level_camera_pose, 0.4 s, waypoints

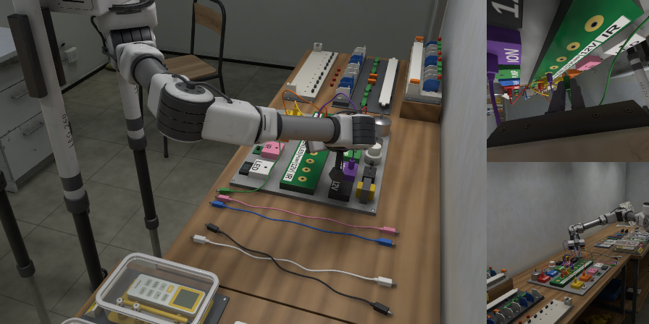R 172 590 975, -27 58 76, -95 -2 -32, 11. Base. Camera 677, 0 55 83, 100 0 0
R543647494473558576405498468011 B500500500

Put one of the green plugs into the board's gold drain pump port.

R544654494473559576405498468000
